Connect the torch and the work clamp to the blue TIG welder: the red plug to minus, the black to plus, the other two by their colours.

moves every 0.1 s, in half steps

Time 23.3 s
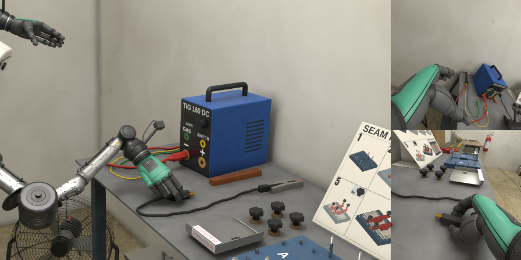C517 R495660612552584516541491409020t515532623i524566625m506567624r490540563l479539557e408650564 L380570717573549452444502417096t515512623i521394624m504394625r487393622l472396602e300609769

Ri498487497l501501498
R500502500500500502500r500500497l501501498
R500500502r500500497l500500498
R499478508500498502500
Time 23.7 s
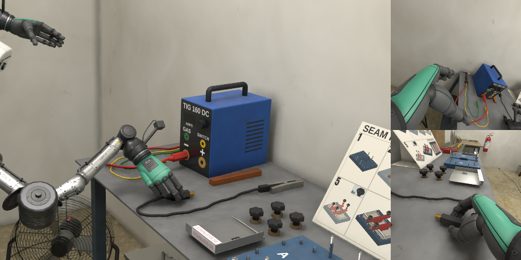C517 R495659612552584515541491409019t515530624i523564625m506565625r490540560l479540554e409650564 L380570717573549452444502417096t515512623i521394624m504394625r487393622l472396602e300609769

R501454516m500490496r500501497l500500498e516482513
R505450535500494498500t502518495i499490497m500492497l500501498e522480526
R507466556500492498500t502516495i499491497m500493497r500501498e522488540
R510484568500490498500t502518494i499490497m500492496r500501499l500501499
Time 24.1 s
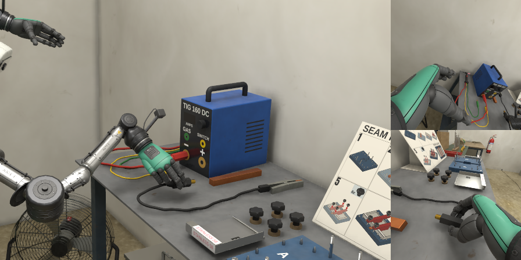C517 R495652619552584518545491411020t515530624i523564625m506565625r490541557l478541552e412647570 L380570717573549452444502417096t515512623i521394624m504394625r487393622l472396602e300609769

R511494573502488500500t502520493i499489496m500491496r500501499l500501499
R511498573502488500500
R509498572500488498500r499501499
R509500572500490498500
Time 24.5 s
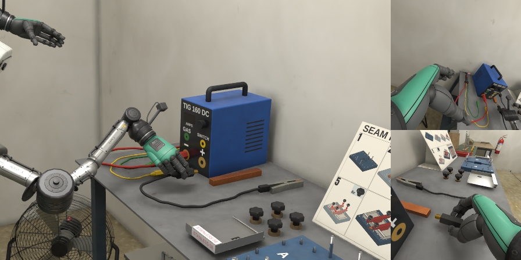C517 R498651635550584522552491415019t515530624i524564625m506565625r490542556l478542551e416647581 L380570717573550452444502417096t515512623i521394624m504394625r487393622l472396602e300609769

R509500570500490498500
R508498562500490498500e508490538
R507498548500492498500
R504498527
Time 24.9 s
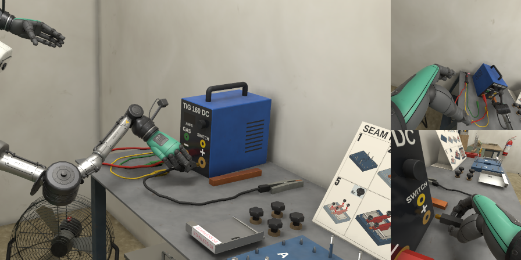C517 R500651648549583525557491419019t515530624i524564625m506565625r489542556l478542551e418645590 L380570717573549452444502417096t515512623i521394624m504394625r487393622l472396602e300609769

R499500508502498500500
hold
hold
R500498500
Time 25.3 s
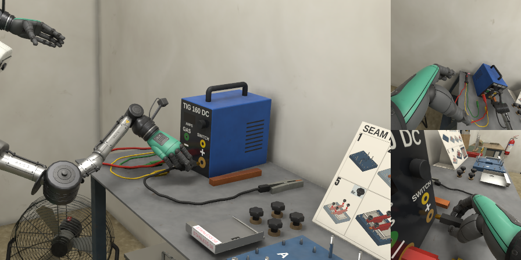C517 R499651649549583527558492419019t515530624i524564625m506565625r489542556l478542551e418645591 L380570716573549452444502417096t515512623i521394624m504394625r487393622l472396602e300609769

R500498500
R502498502500498500500
R505500505500494498500
R509500507500492498500
R509500507
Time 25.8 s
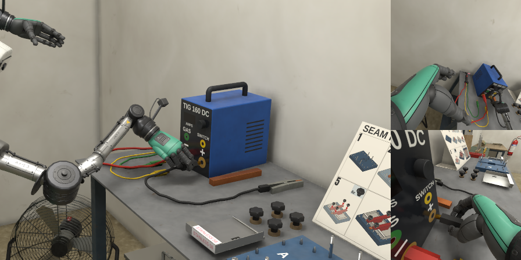C517 R500651650549583528560491421019t515530624i524564625m506565625r489542556l478542551e418645590 L380570717573549452444502417096t515512623i521394624m504394625r487393622l472396602e300609769

R509498509
R509498509
R509498507
R509498507
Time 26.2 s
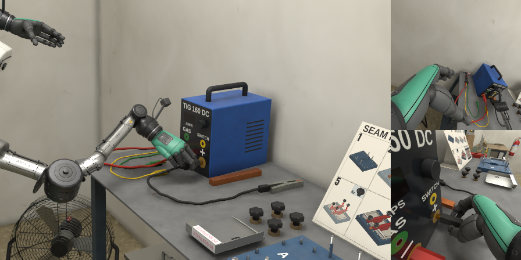C517 R503651652548583528561491421019t515530624i524564625m506565625r489542556l478542551e418645593 L380570717573549452444502417096t515512623i521394624m504394625r487393622l472396602e300609769

R507498505
R505498505
hold
hold
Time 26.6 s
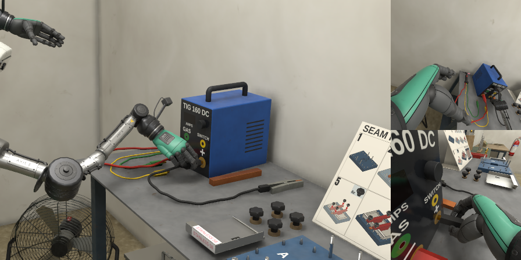C517 R504651653549583528561491421019t514531624i524564625m506565625r489542556l478542551e418644594 L380570716573549452444502417096t515512623i521394624m504394625r487393622l472396602e300609769

hold
Rt504529488i498484495m499486494
Rt505535484i497481493m499483492
R503502507500500500500t506536484i497480493m499482492r500501500
R508504511500502500500t506536483i497479492
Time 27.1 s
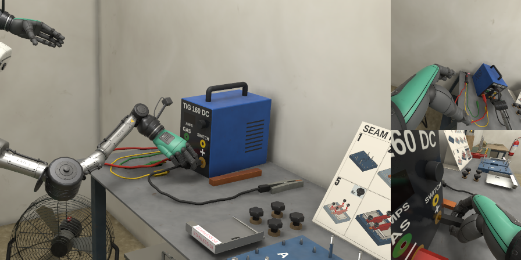C517 R504651653549583528560491421017t514531623i523564625m505564624r490543556l478542551e418644594 L380570716573549452444502417096t515512623i521394624m504394625r487393622l472396602e300609769

R514504516500504500500
R515504519500506500500
R515502521
R516502525500504500500
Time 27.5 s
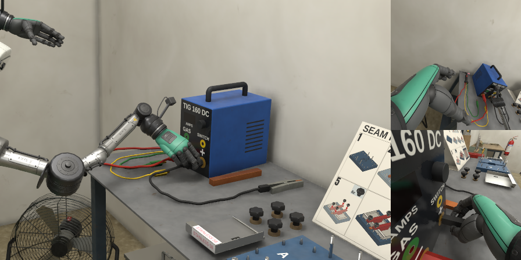C517 R506651655550583525557491418016t510532623i523563625m504564625r490543556l478542551e418643599 L379569716573549452444502417096t515512623i521394624m504394625r487393622l472396602e300609769

R516504525i498481493
hold
hold
hold
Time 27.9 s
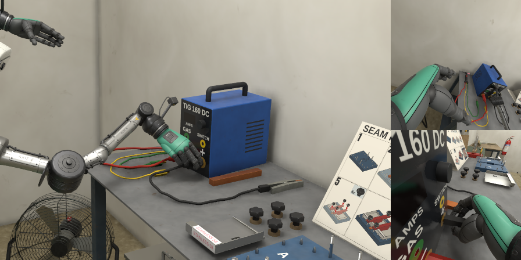C517 R507651655550583524555491417015t508534622i524564625m504564625r490543556l478542551e419642601 L379569716573549452444502417096t515512623i521394624m504394625r487393622l472396602e300609769

R512502524502500498500
R515502531502504498500
R511502530
Rt513534484i496478492m502481491
